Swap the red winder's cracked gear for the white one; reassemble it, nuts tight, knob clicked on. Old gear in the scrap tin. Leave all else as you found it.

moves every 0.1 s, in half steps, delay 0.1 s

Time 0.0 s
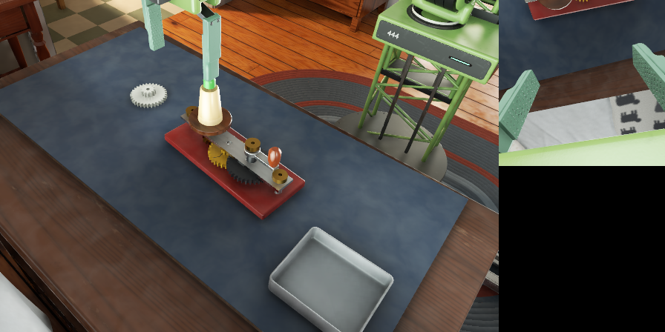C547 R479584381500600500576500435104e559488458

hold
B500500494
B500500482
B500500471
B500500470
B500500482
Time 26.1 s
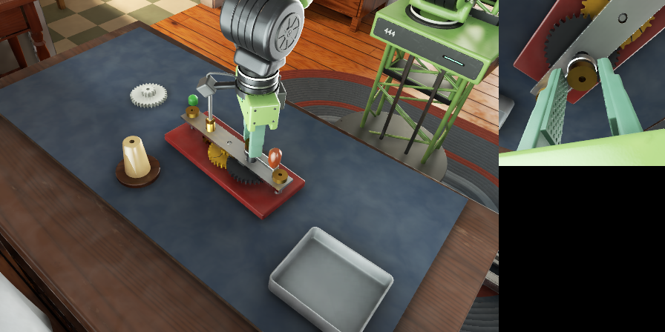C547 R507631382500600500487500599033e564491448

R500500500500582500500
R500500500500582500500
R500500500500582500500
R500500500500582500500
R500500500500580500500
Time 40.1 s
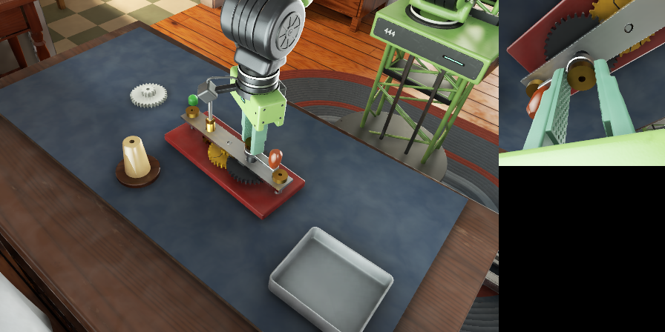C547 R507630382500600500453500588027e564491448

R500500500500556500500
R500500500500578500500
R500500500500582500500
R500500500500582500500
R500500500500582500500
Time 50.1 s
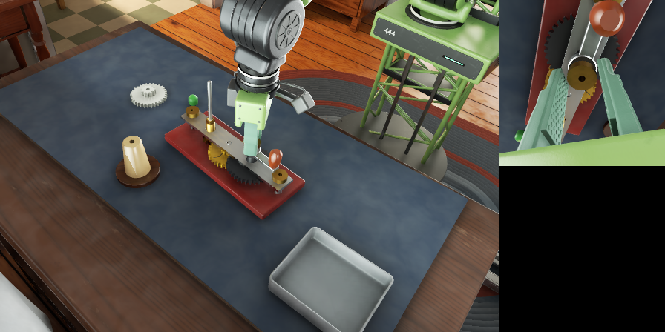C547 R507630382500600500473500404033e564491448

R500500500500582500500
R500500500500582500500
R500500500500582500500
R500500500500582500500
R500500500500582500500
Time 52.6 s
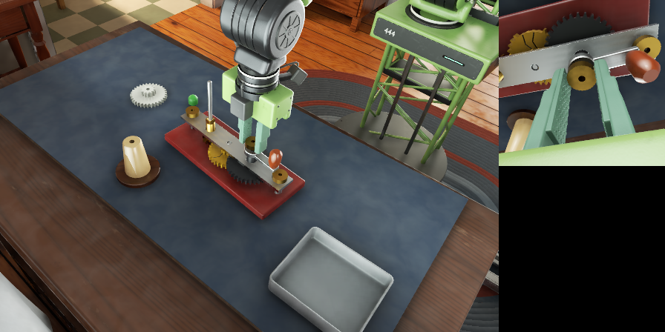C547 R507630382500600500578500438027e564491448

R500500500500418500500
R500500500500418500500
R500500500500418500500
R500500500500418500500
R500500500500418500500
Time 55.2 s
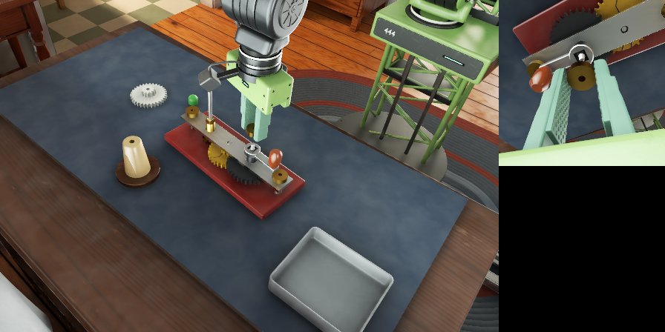C547 R507620382500600500442500582027e567487452

R540472496500516500500
R557510493500524500500
R569536490500528498500
R580550490500532498500
R586556489500536500500
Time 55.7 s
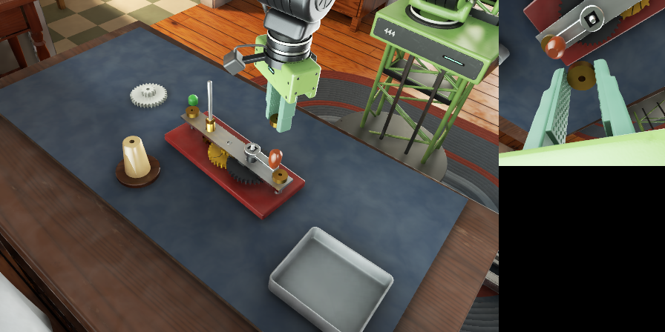C547 R519617381500600500457500590027e575482452

R590556490500538500500
R592558490500536500500
R590558490500536500500
R588558489500536500500
R575560491500532498500
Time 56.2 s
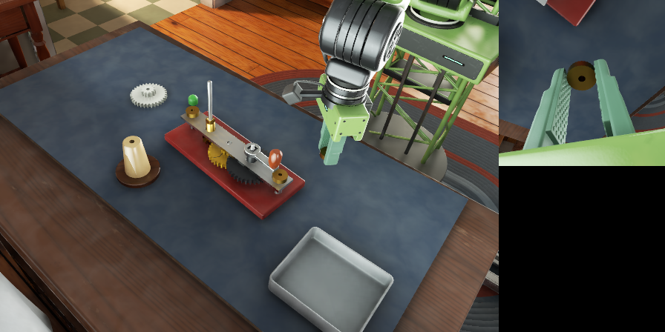C547 R543632378500600500490500600027e584483444

R558560494500524498500
R531556496500514500500
R513548498
R502536500
R500524500
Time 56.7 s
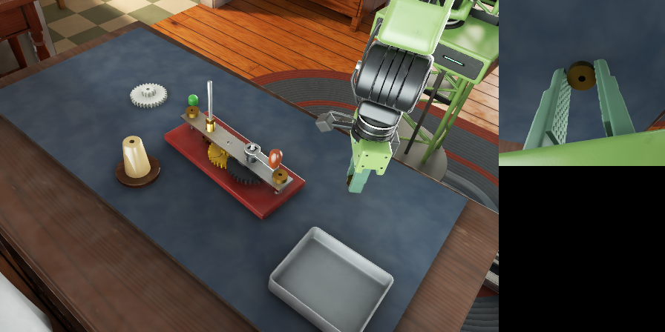C547 R556648376500600501509500600027e588490434

R500512500
R498504500500500500510
R500500500500500500509
R500500500
hold
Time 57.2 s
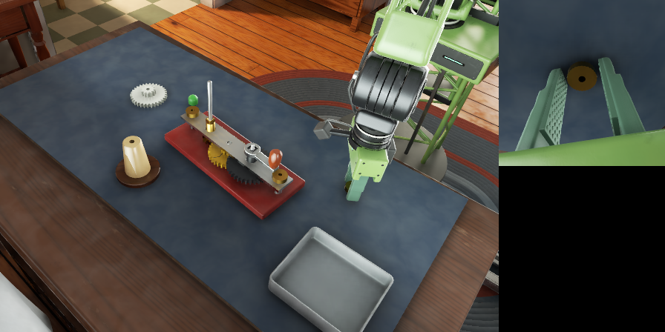C547 R556651376500600500509500600036e587492432

hold
hold
R500476500
R498450500
R491426502500502500500
R479418502500508500503
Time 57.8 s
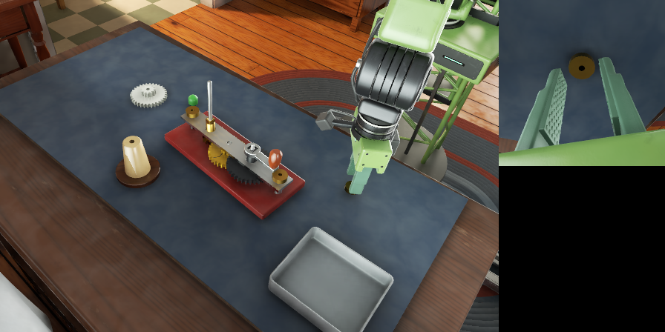C547 R556646376500600500509500600036e588488435

R454426505500520500500
R429442508500530500500
R410456510500536500500
R404456511500538500500
R402458513500538500500
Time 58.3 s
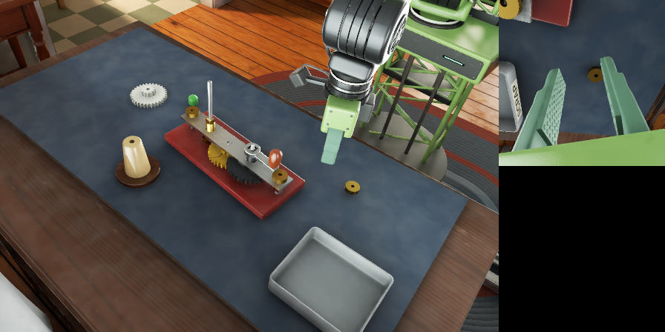C547 R539627378500600500533500594039e585482446

R403460513500538500500
R408460512500538500500
R413466509500536500500
R425482509500530502500
R441498508500524502500
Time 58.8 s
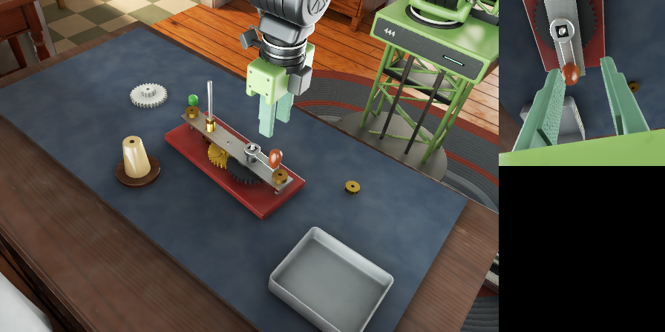C547 R514616381501600500563499578039e573483452

R465518503500514500500
R485530501500506500500
R498520502
R500506500
hold
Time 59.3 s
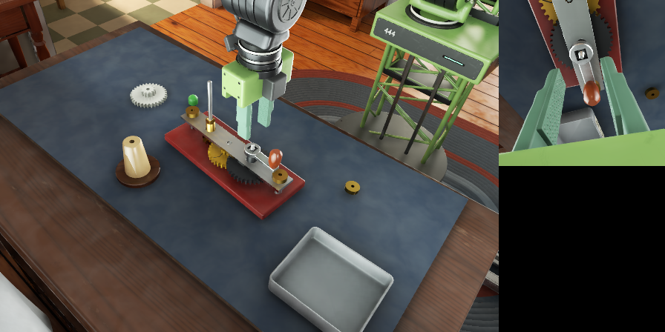C547 R507620382500600500570500571039e567487452

R500502500
hold
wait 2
R500518500
R500536500
R498548500
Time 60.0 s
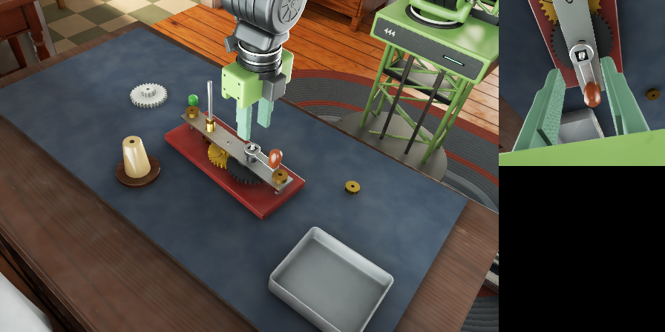C547 R507622383500600500570500571039e567487451

R500546500
R500540500
R500532500
R500518500
hold
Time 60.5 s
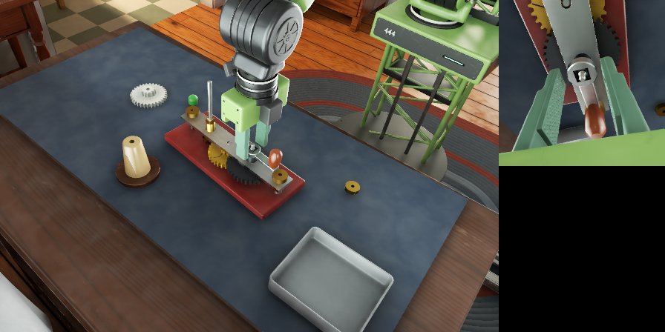C547 R507633382500600500570500571039e563493447

hold
R500500500500498500461
R500500500
hold
hold
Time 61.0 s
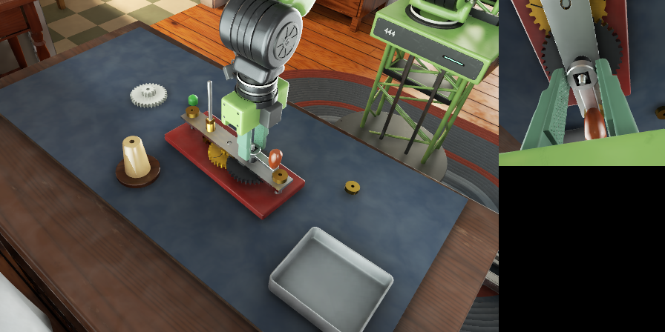C547 R507634382500600500569500572029e563493447

hold
hold
hold
hold
R500478500
R500454500
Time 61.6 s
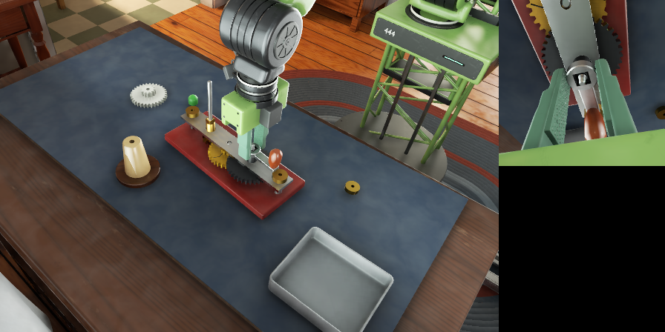C547 R507634382500600500569500572028e563493447

R502434500
R505436497
R523456488
R542486476
R558520467
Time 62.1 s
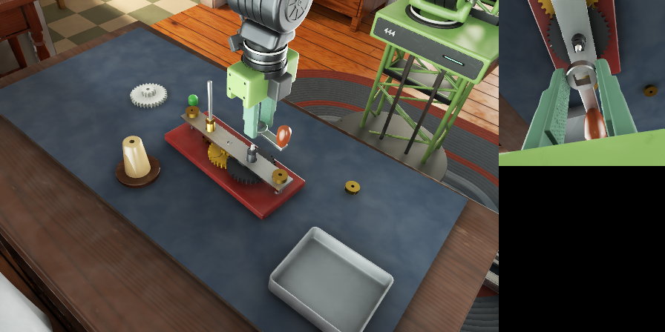C547 R510620381500600500569500572028e568486451

R567540463
R572552459
R574554458
R578554457
R576556458
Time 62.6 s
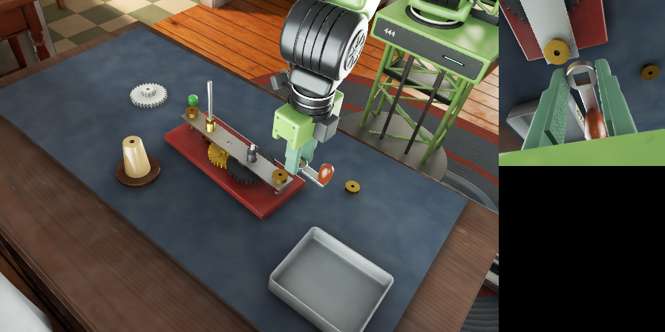C547 R527630371500600500569500572028e576489441

R564560464
R551562472
R530556484
R511548494
R500534500
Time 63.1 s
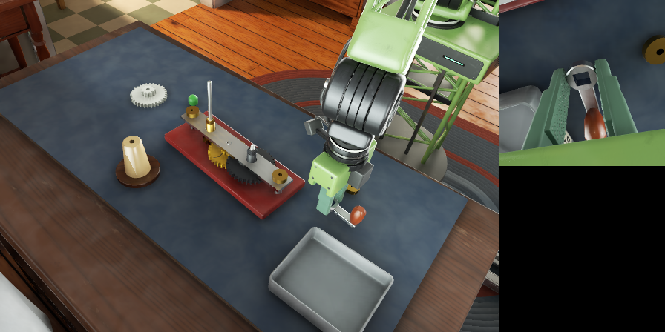C547 R542646362500600500569500572028e581497430

R498522502
hold
R500504500500500500510
hold
hold
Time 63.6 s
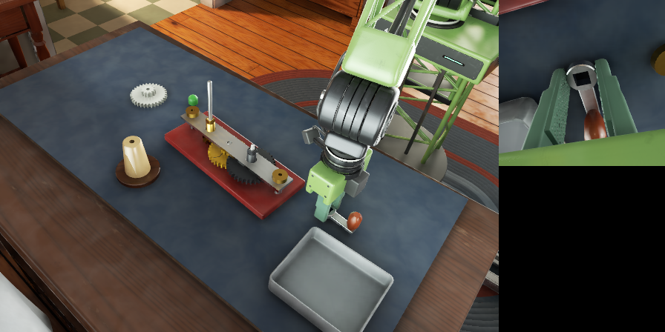C547 R542651362501600500569500572032e580500428

hold
hold
hold
R500476500
R498452500500504500497
R496438501500520500500
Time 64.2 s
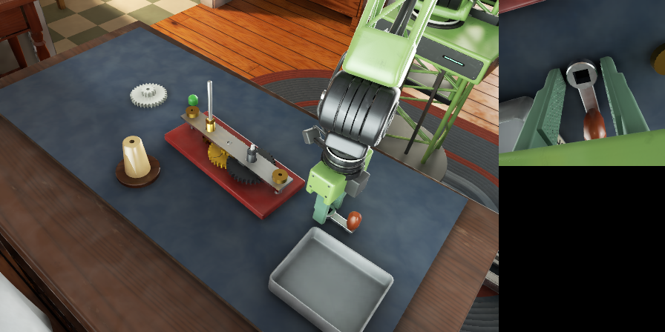C547 R542650362500600500569500572039e580499428

R491446502500538500500
R491464504500556500500
R489484504500568500500
R487494503502574500500
R487494505502578500500
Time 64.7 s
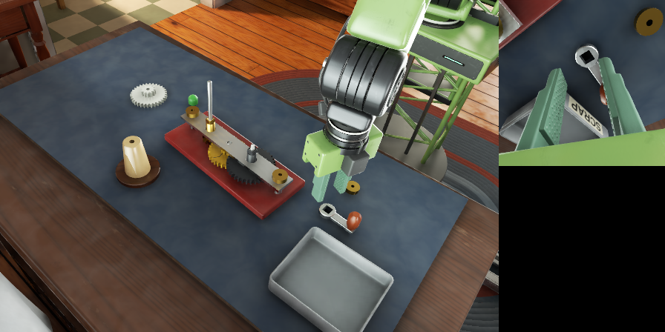C547 R540638363500600500592500539036e582493434

R487494505500578500500
R485494505500578500500
R485494505500578500500
R485496503500578500500
R485494503500578500500
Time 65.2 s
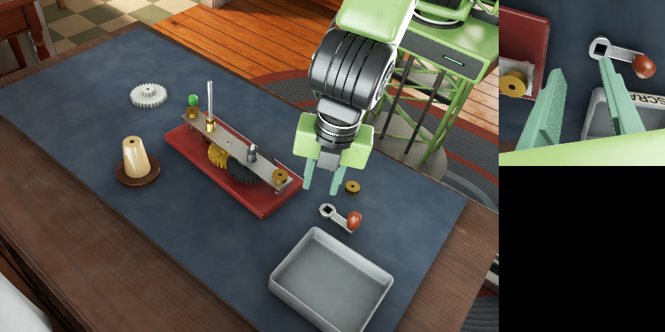C547 R536637364500600500594500467036e580493435

R487492505500576500500
R487494505500576500500
R487494505500578500500
R485494505500578500500
R487494505500578500500
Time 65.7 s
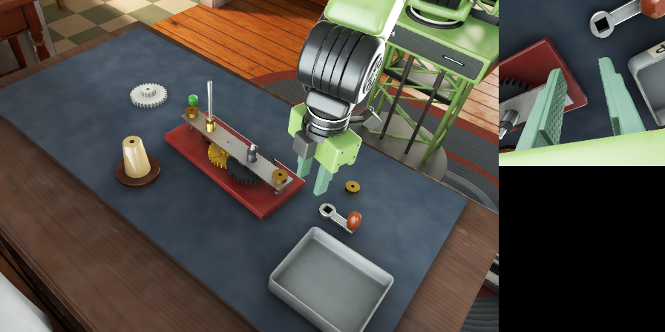C547 R532635366500600500548500412036e578493437

R487496503500578500500
R487494503500576500500
R485494505500576500500
R485494505500578500500
R485494505500578500500
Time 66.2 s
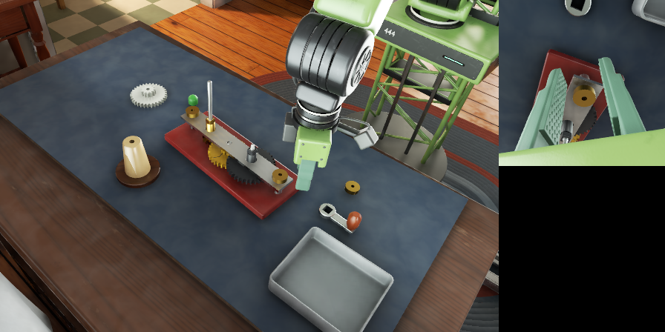C547 R529633367500600500478500403036e576492438

R487494505500578500500
R487494503500578500500
R487494503502576500500
R485494505502576500500
R485494505500578500500
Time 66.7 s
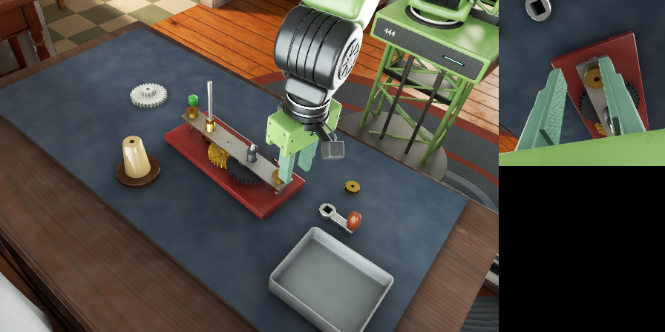C547 R525632368500600500418500443036e574492439

R487496505500578500500
R487494505500576500500
R487494503500574500500
R487494503500568500500
R491496502500550500500
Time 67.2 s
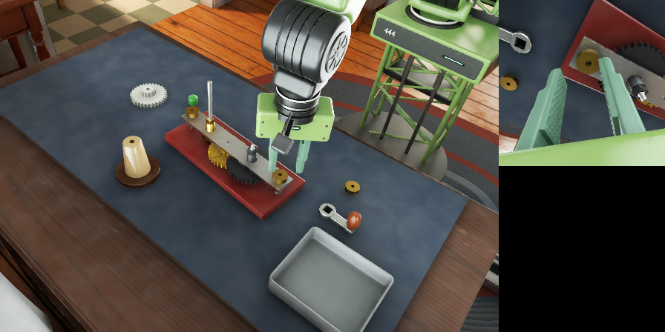C547 R521630370501600500401501511036e572492441

R493498503500534500500
hold
R500500500502504502500
hold
R500500498500500500500
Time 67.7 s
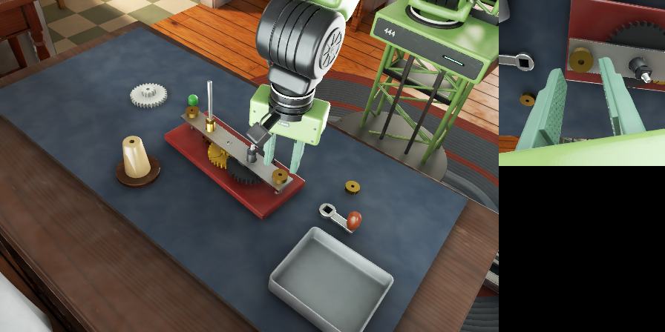C547 R519629370500600500408500538036e572492441

hold
hold
hold
R500518500
R500536500
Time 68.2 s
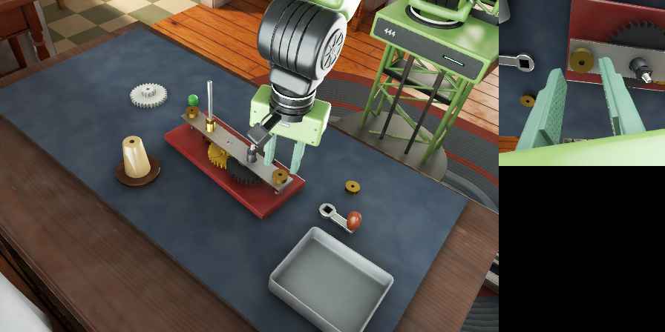C547 R520629370500600500408500538036e572492441

R500542500
R502532502
R502520502
hold
R500500500
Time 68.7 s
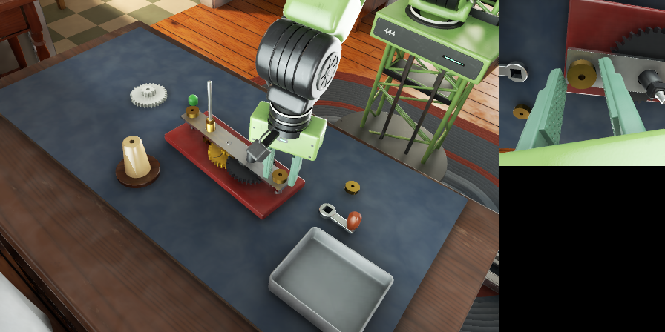C547 R520638370500600500408500538036e570496438

R500500500500500500465
hold
R500500500
hold
hold
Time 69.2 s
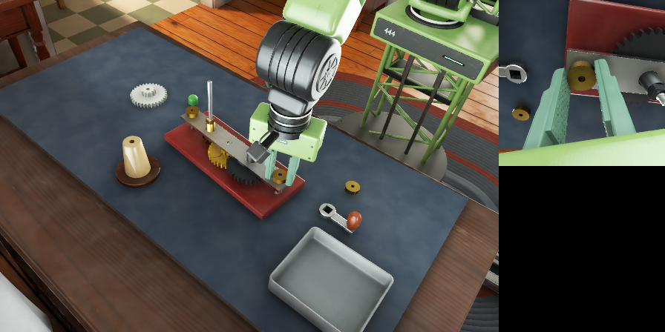C547 R520638370500600500408500538027e570496438

hold
hold
hold
R500498500500466500500
R500498500500432500500
R500498500500418500500
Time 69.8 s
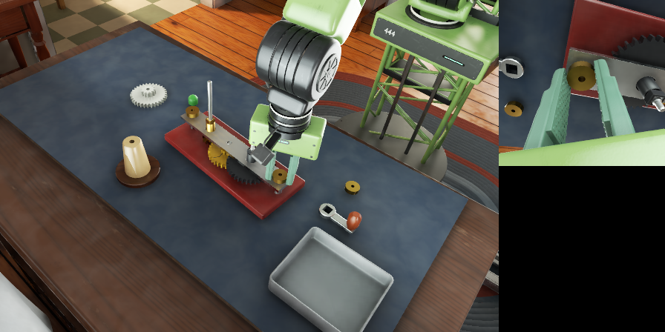C547 R520638370500600500402500522027e570496438

R500498500500418500500
R500498500500418500500
R500498500500418500500
R500498500500418500500
R500498500500418500500
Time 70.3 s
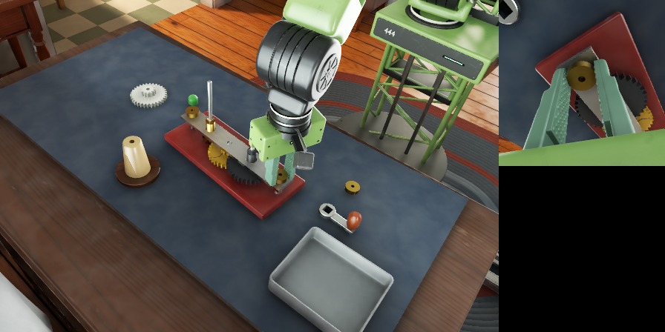C547 R520638370500600500415500448027e570496438

R500498500500418500500
R500498500500420500500
R500498500500420500500
R500498500500418500500
R500498500500418498500
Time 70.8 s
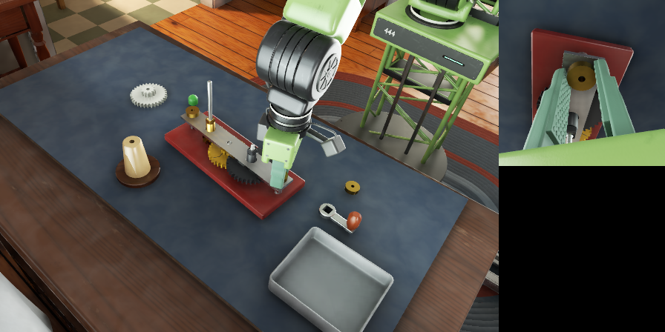C547 R520638370500600500475500403027e570496438

R500498500500418498500
R500498500500418500500
R500498500500418500500
R500498500500420500500
R500498500500420500500
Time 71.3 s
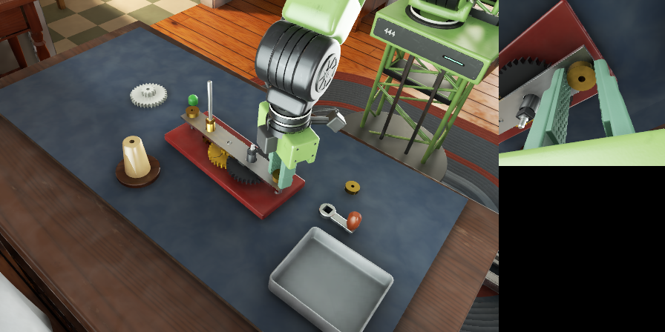C547 R520638370500600500550500413027e570496438

R500498500500418500500
R500498500500418500500
R500498500500418500500
R500498500500418500500
R500498500500418500500
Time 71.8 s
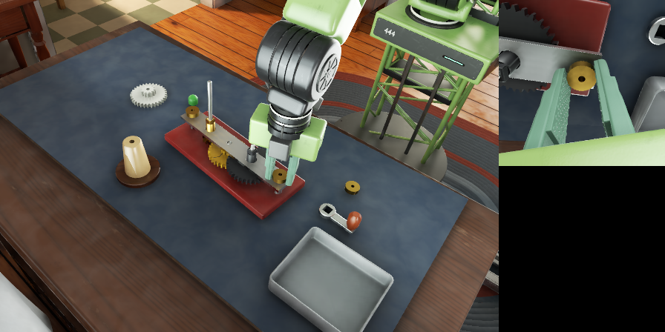C547 R520638370500600500596500472027e570496438

R500498500500418500500
R500498500500418500500
R500498500500420500500
R500498500500420500500
R500498500500418500500
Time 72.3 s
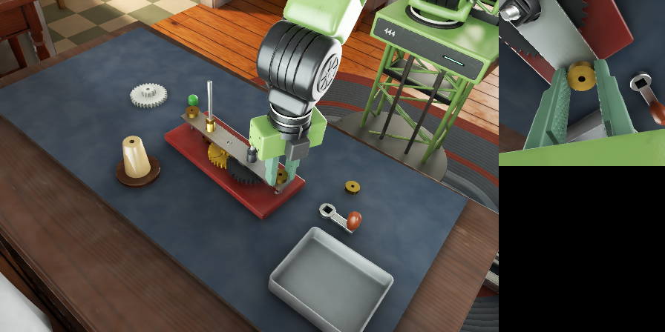C547 R520638370500600500589500546027e570496438

R500498500500418498500
R500498500500418498500
R500498500500418500500
R500498500500418500500
R500498500500418500500
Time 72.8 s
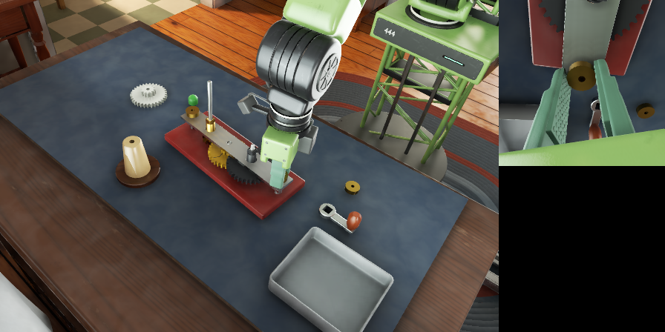C547 R520638370500600500531500595027e570496438

R500498500500420500500
R500498500500420500500
R500498500500418500500
R500498500500418500500
R500498500500432500500
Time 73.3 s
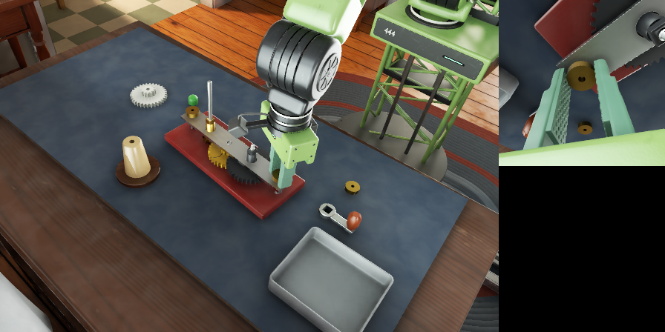C547 R520638370500600500456500590027e570496438

R500498500500462500500
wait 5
R500496500
hold
hold
R500496500500534500510
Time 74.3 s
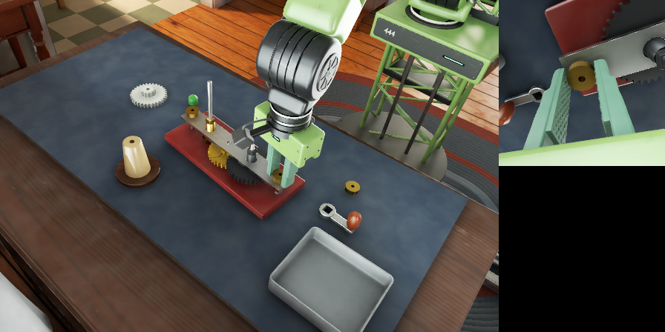C547 R520638370500600500436500577027e570496438

R500496500500568500507
R500498500500582500500
R500502500500582500500
R500502500500582500500
R500500500500582500500
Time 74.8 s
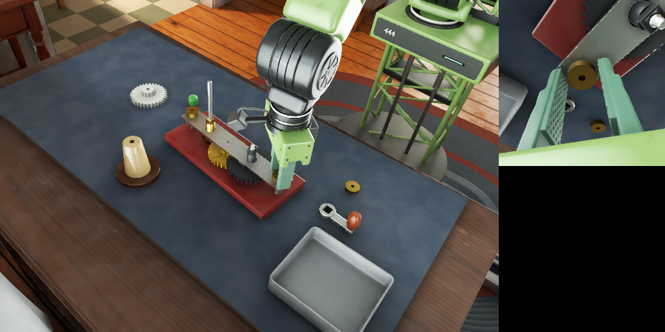C547 R520638370500600500486500599034e570496439

R500500500500582500500
R500500500500580500500
R500500500500580500500
R500500500500582500500
R500500500500582500500
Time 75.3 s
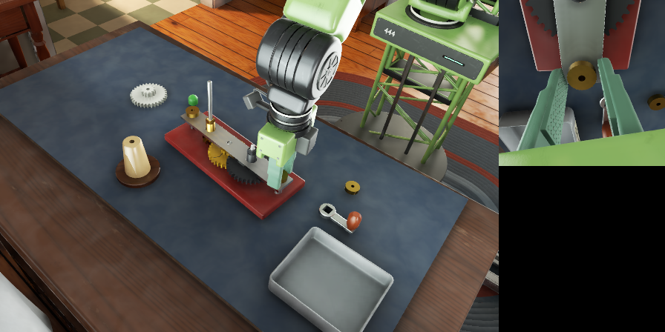C547 R520638370500600500553500585034e570496439

R500500500500582500500
R500500500500582500500
R500500500500582500500
R500500500500582500500
R500500500500580500500
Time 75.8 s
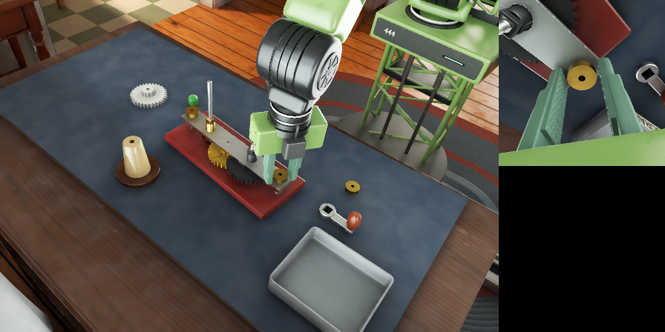C547 R520638370500600500599500516034e570496439

R500500500500580500500
R500500500500582500500
R500500500500582500500
R500500500500582500500
R500500500500582500500
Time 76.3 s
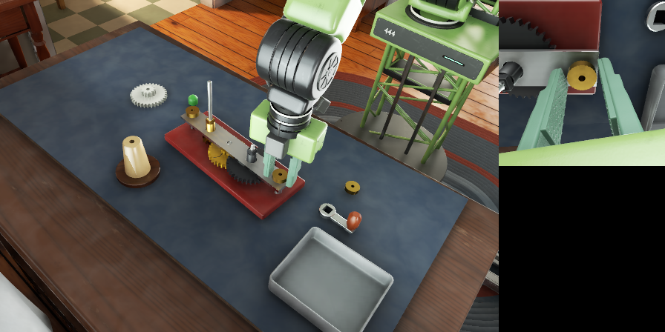C547 R520638370500600500582500443034e570496438

R500500500500582500500
R500500500500582500500
R500500500500582500500
R500500500500580500500
R500500500500580500500
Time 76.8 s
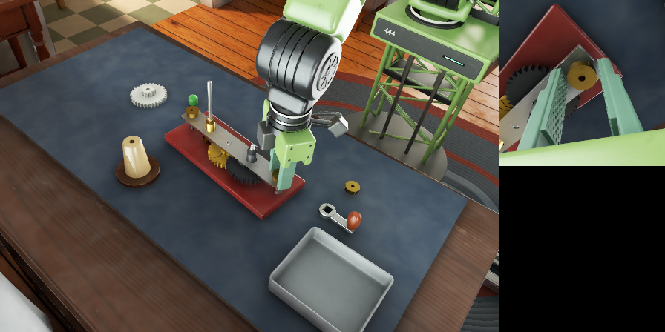C547 R520638370500600500519500402034e570496438

R500500500500582500500
R500500500500582500500
R500500500500582500500
R500500500500582500500
R500500500500582500500
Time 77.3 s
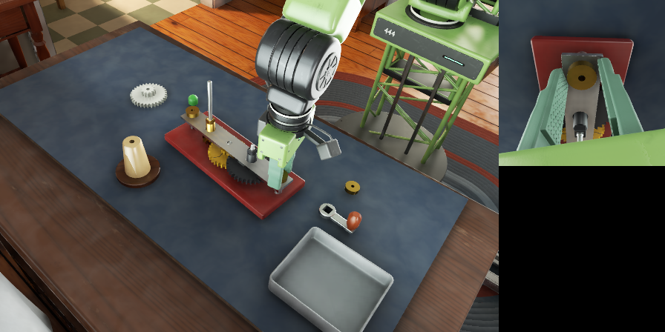C547 R520638370500600500445501416034e570496438

R500500500500580500500
R500500500500580500500
R500500500500582500500
R500500500500562500490
R500500500500500500500
